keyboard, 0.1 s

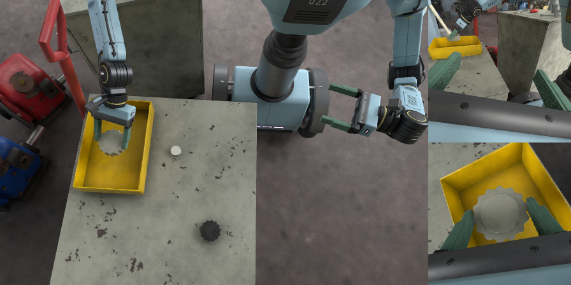R -294 864 298, -21 72 -66, -95 0 30, 77. L 328 744 369, -93 7 36, 37 20 91, 110. Camera 977, 2 95 32, 100 -2 0

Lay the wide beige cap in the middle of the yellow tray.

R> a3 f12 w3 q2 x10
